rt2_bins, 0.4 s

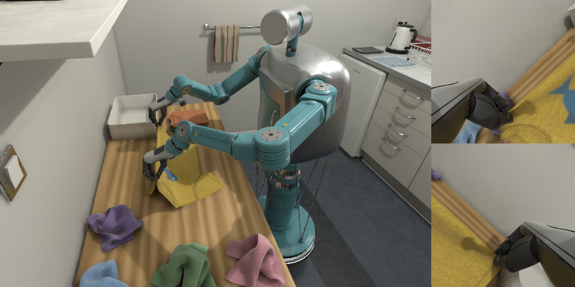R 621 -168 141, 14 -1 -99, 99 -5 14, 0, tips 15 38 125, 22 51 126, 6 50 125. L 643 210 141, 14 -1 -99, -99 6 -14, 0, tips 15 -37 125, 21 -52 126, 3 -51 126. Base. Camera 584 962 772, -18 -81 -56, -98 21 0

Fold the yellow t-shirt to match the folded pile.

0 145 126 159 128 113 130 255 128 128 128 128 128 128 128 128 128 143 126 159 127 112 131 255 128 128 128 128 128 128 128 128 128 128 128 128
